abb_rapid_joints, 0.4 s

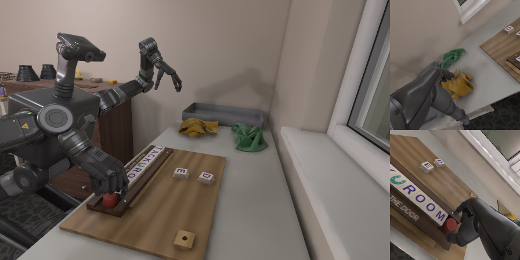R joints 147 77 -110 131 80 -73 51, 470 -285 56, 0 1 -100, 100 9 0, 34, tips 15 14 125, 15 81 126, 6 44 73, -10 40 65, -21 39 59. L joints 140 69 -66 114 96 -108 46, 427 316 243, 0 0 -100, -100 0 0, 96, tips 15 12 123, 21 -106 124, 4 -106 125, -13 -107 122, -28 -104 102. Torso joints 98. Base. Camera 757 -692 412, -16 93 -34, 98 19 6
T_ROB_R: MoveAbsJ [147.2,77.4,-110.5,131.0,80.1,-73.2,50.8], vmax, fine, tool0;
T_ROB_R: g_MoveTo 33.7;
T_ROB_R: Set_thumb [14.7,13.7,124.7];
T_ROB_R: Set_index [15.1,81.1,125.6];
T_ROB_R: Set_middle [6.1,43.6,73.4];
T_ROB_R: Set_ring [-9.6,39.7,65.1];
T_ROB_R: Set_little [-21.2,38.7,59.0];
T_ROB_L: MoveAbsJ [140.5,68.8,-66.4,113.7,96.5,-108.4,45.6], vmax, fine, tool0;
T_ROB_L: g_MoveTo 96.0;
T_ROB_L: Set_thumb [15.1,12.0,123.1];
T_ROB_L: Set_index [21.1,-105.7,124.2];
T_ROB_L: Set_middle [4.0,-106.2,125.3];
T_ROB_L: Set_ring [-12.5,-106.9,121.5];
T_ROB_L: Set_little [-28.1,-104.4,102.2];
Set_torso [97.7];
Set_base [0.0,0.0,0.0];

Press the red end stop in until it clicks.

T_ROB_R: MoveAbsJ [145.5,72.8,-109.6,125.3,80.9,-71.8,49.6], vmax, fine, tool0;
T_ROB_R: g_MoveTo 31.7;
T_ROB_R: Set_thumb [14.7,14.7,124.7];
T_ROB_R: Set_index [15.1,79.1,125.6];
T_ROB_R: Set_middle [6.1,43.7,73.6];
T_ROB_R: Set_ring [-9.6,39.8,65.8];
T_ROB_R: Set_little [-20.8,38.7,60.0];
T_ROB_L: MoveAbsJ [140.5,68.8,-66.4,113.7,96.5,-108.4,45.7], vmax, fine, tool0;
Set_base [-0.2,0.0,0.0];
